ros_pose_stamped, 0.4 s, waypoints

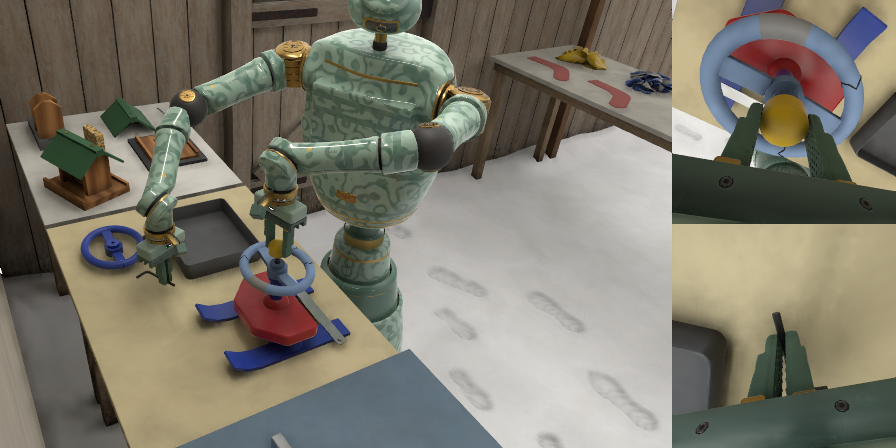R 567 -257 849, -1 1 -100, 100 -3 -1, 6. L 503 23 1026, 0 0 -100, -19 -98 0, 40. Base. Camera 1384 599 1788, -75 -38 -55, -50 86 8
right_pose: {position: {x: 0.5672, y: -0.2566, z: 0.8490}, orientation: {x: -0.718, y: -0.696, z: 0.002, w: 0.008}}
right_gripper: {position: 0.0055}
left_pose: {position: {x: 0.5032, y: 0.0232, z: 1.0263}, orientation: {x: 0.996, y: -0.094, z: 0.000, w: 0.001}}
left_gripper: {position: 0.0396}
base: {forward: 0.0000, left: 0.0000, turn_left: 0.000}

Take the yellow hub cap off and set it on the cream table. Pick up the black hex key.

right_pose: {position: {x: 0.5678, y: -0.2563, z: 0.8522}, orientation: {x: -0.718, y: -0.696, z: 0.002, w: 0.009}}
right_gripper: {position: 0.0000}
left_pose: {position: {x: 0.4715, y: 0.1565, z: 1.0167}, orientation: {x: 0.985, y: -0.175, z: -0.001, w: -0.002}}
left_gripper: {position: 0.0011}
